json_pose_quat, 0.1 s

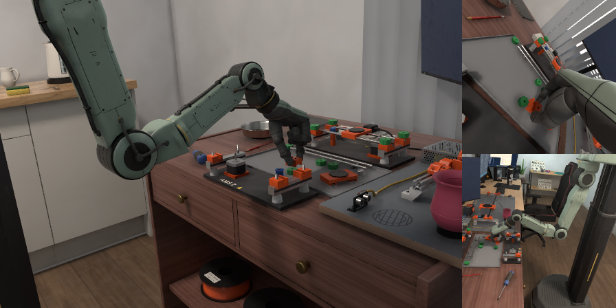R 613 18 61, 5 -26 -97, 98 17 1, 9, tips 19 37 149, 21 78 150, 8 52 77, -14 50 69. Base. Camera -92 -809 412, 50 81 -30, 84 -54 -6
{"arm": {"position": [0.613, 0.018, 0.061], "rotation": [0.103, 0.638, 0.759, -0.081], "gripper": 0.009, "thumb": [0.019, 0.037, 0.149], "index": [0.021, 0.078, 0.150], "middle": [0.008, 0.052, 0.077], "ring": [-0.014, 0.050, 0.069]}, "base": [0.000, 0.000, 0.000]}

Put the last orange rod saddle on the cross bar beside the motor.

{"arm": {"position": [0.597, 0.049, 0.073], "rotation": [0.107, 0.531, 0.838, -0.066], "gripper": 0.000, "thumb": [0.021, 0.053, 0.144], "index": [0.023, 0.062, 0.145], "middle": [0.008, 0.053, 0.077], "ring": [-0.014, 0.051, 0.068]}}
